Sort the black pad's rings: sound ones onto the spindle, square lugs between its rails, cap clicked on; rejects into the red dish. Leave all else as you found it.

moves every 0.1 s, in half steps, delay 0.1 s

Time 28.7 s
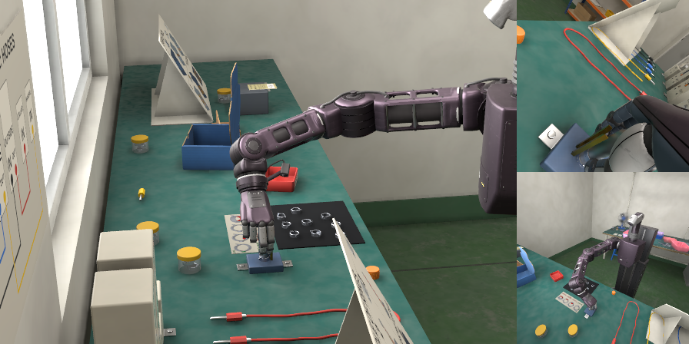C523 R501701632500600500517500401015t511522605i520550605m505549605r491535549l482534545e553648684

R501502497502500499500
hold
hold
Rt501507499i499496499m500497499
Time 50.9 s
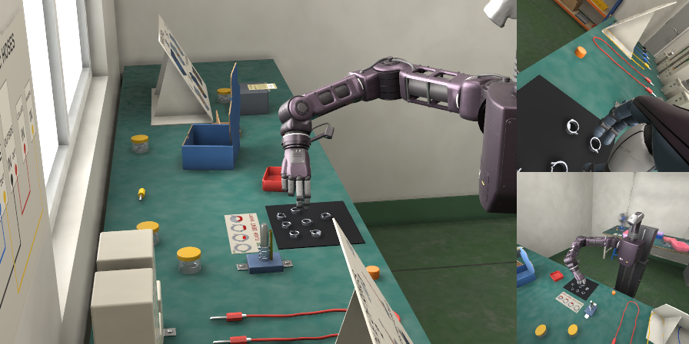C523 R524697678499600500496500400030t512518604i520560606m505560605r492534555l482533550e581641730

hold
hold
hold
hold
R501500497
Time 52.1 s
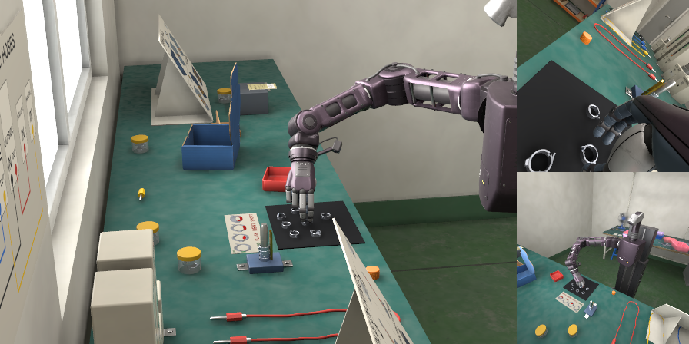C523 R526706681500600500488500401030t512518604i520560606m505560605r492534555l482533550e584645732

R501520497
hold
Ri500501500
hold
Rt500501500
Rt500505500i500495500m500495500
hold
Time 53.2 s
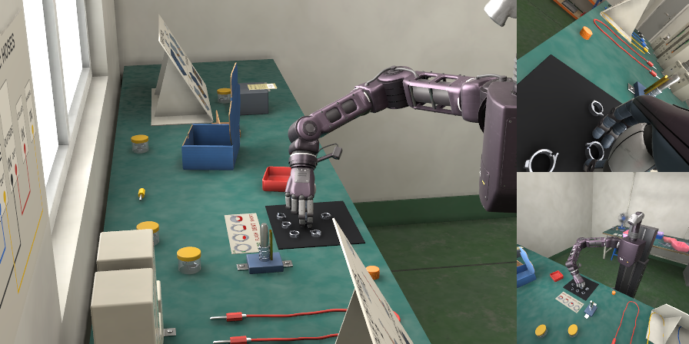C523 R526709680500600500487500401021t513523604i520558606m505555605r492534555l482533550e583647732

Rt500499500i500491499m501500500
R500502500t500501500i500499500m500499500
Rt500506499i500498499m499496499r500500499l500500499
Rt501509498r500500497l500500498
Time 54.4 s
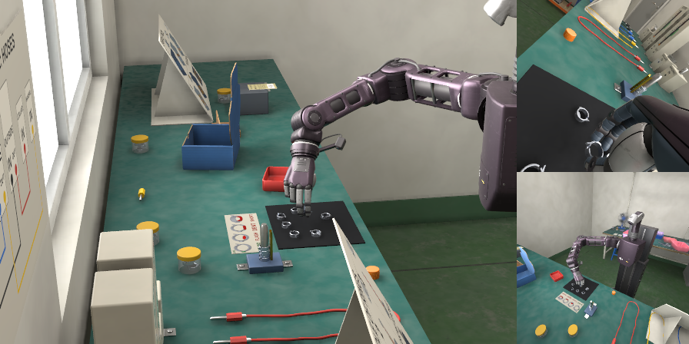C523 R525700680500600501471501404015t513525605i520553606m505552606r492534551l482533546e586641734

R480446456500580500500
R477452449500580500500e477440477
R478458444500578500500
R475464443500580500500
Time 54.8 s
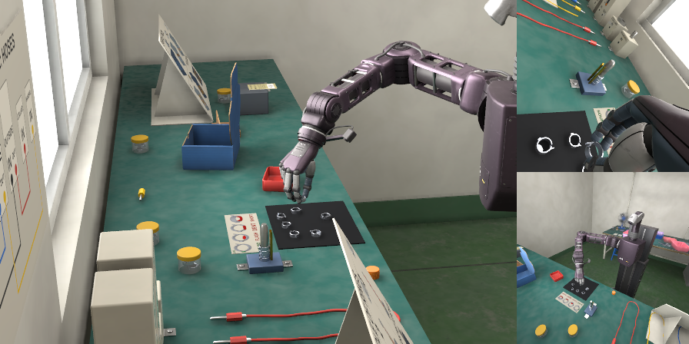C523 R522690673500600501427501431015t513525605i520553606m505552606r492535550l482534546e585631733

R472468440498580501500
R469472439498580501500
R469476437498580501500e432474418
R470480436498580501500e432464401
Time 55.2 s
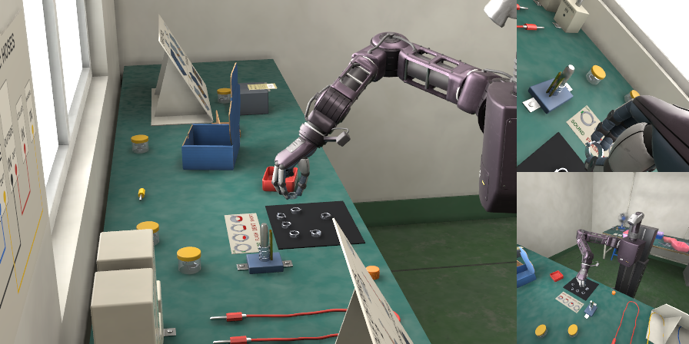C523 R516684662501600501403501476015t513525605i520553606m505552606r492535550l482534546e575625723

R472484436501580502500e437444380
R472486436500580500500e446436364
R470488436500578500500t499507498m500496498r500501499l500500499e460434351
R469490437500578500500e473446344
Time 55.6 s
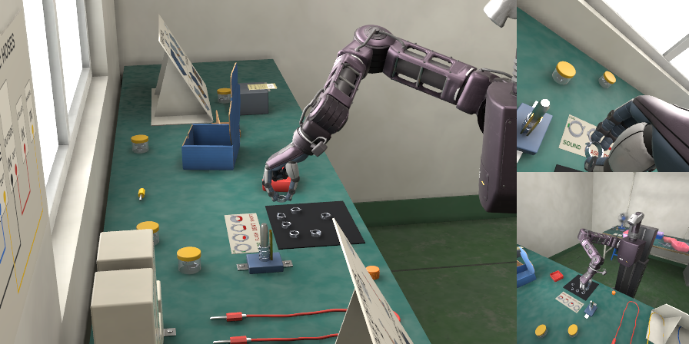C523 R510681650501600500404501529015t513525605i520553606m505552606r492535550l482534546e562615701

R469492437501578502500e479472344
R470496436501576502500e483502355
R478502444501558502500e489516383
R484506455500538500500e497516410
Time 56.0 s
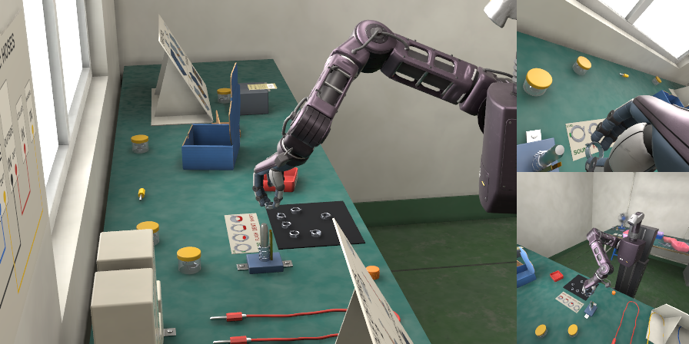C523 R504679638501600500431501572015t512525604i520552606m505552606r492536549l482534545e557609672

R491504476e501508451
hold
R500498500501500502500
Rt501507499
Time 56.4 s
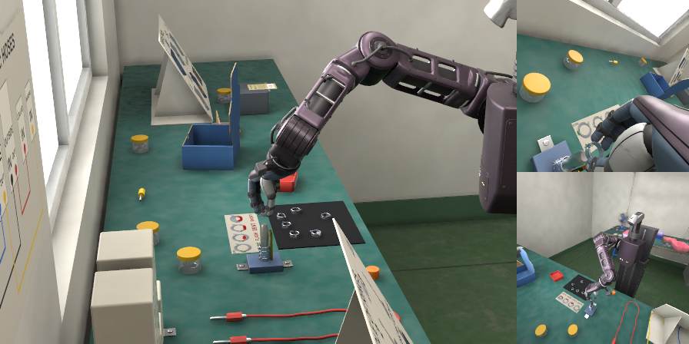C523 R501680632501600500444501583015t512525604i520552606m505552606r492536549l482534545e557611660

hold
R502508499
R503522501
R503532501e489524504
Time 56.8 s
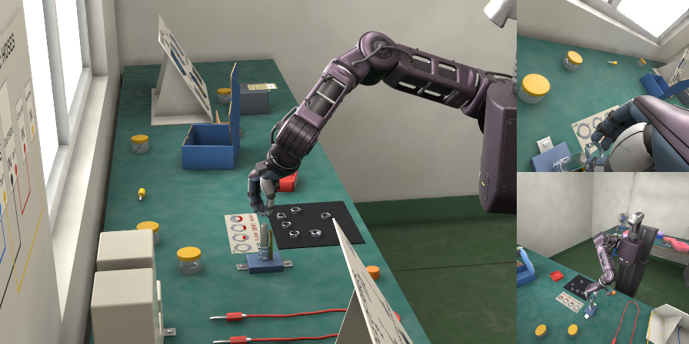C523 R501680632500600500444500583015t512524605i520552606m505552605r492536549l482534545e557611660

R502532499e489526504
R502526499500502500500e491524503
R502524499e494520500
R502524499e494520502
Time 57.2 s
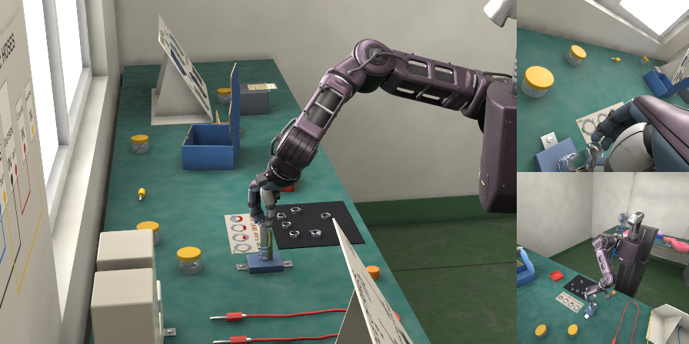C523 R501686633500600500445500583015t512524605i520552606m505552605r492536549l482534545e555616661

R502524499e494520502
R502528499e494522502
R502536499e491530499
R502534499e492528501
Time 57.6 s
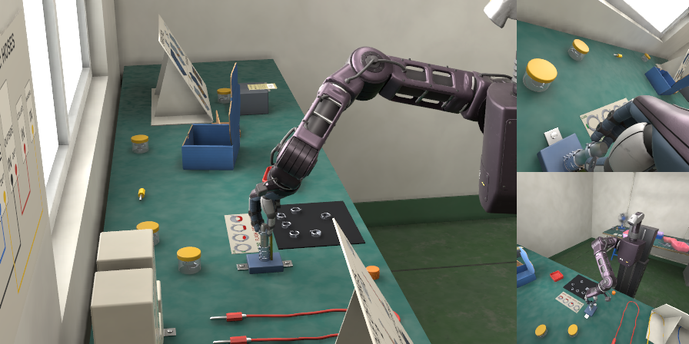C523 R502691633500600500445500584015t512524605i520552606m505552605r492536549l482534545e554620661

R502526499e494522502
R502514499
R502506499
Rt502508498m500497499
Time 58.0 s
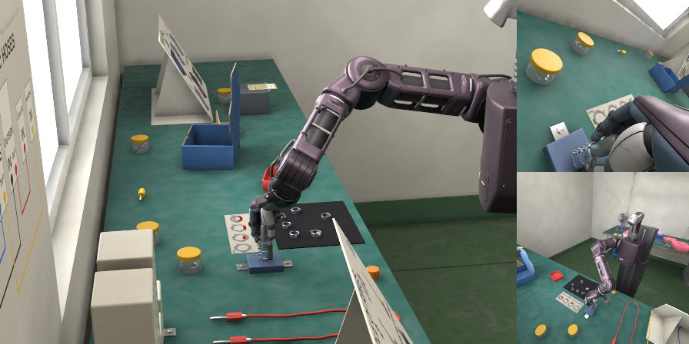C523 R501697633500600500445500584015t512524605i520552606m505552605r492536549l482534545e553624661

hold
hold
hold
hold
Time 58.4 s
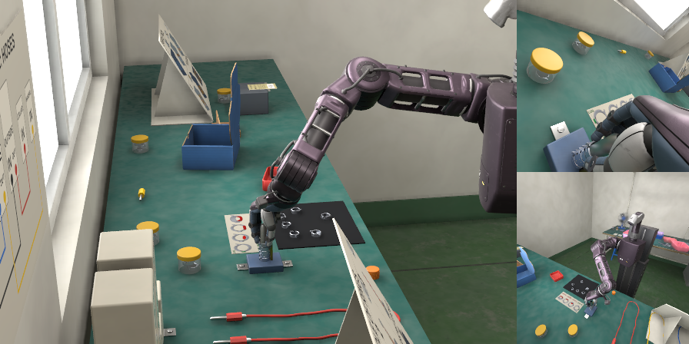C523 R501697633500600500445500584015t513525605i520553606m505552606r492536549l482534545e553624661

hold
R502498499
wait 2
Rt500504499i500498499m500498499
R502498499t499500500i500499500m500499500
Rt500498500i500502500m500502500
Rt500496500i500504500m500505500
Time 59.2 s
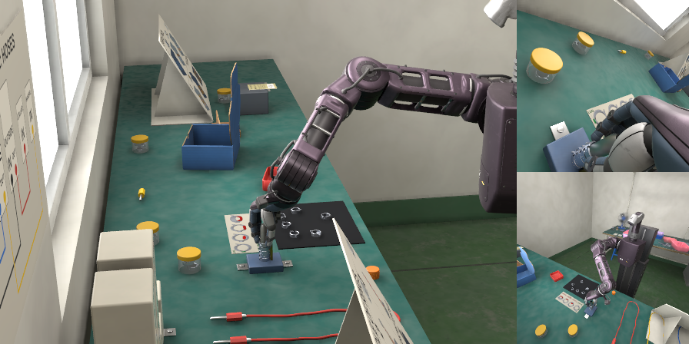C523 R502697633500600500445500584016t513524605i520553606m505552606r492536549l482534545e553624661

Rt500493500i500509500m500509500r500500501l500500501
Ri500507500m500507500r500498503l500500502
Rt500497500i500504500l500500503
Rr500499503
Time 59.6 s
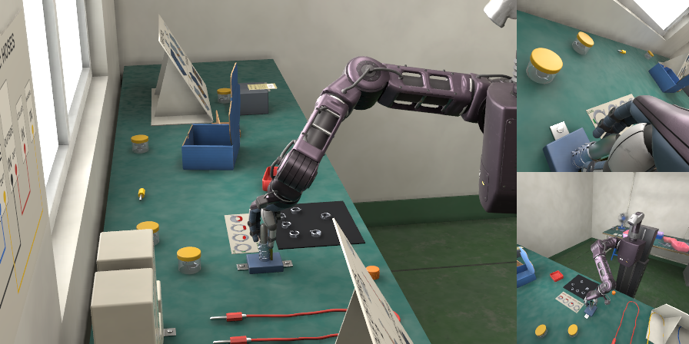C523 R502697633500600500445500584030t513518605i520560606m505560606r492535550l482534545e553624662

Rr500499502
Rr500500503l501499503
hold
hold
R502488499
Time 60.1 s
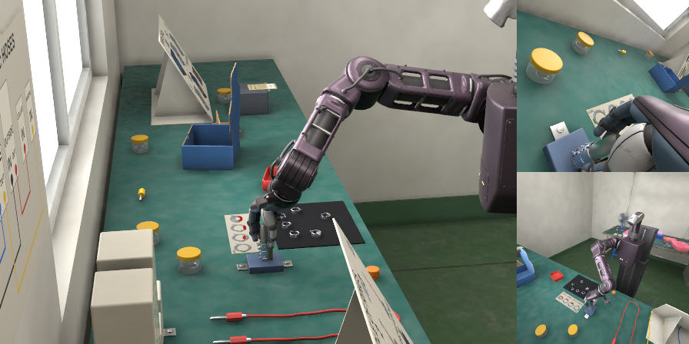C523 R502697633500600500445500584031t513518605i520561606m505561606r492533555l482533550e553624662

R502468499e506474500
R505440507500496500500e510452511
R508416516500492500500e518432525
R511424536500474500500e519432559
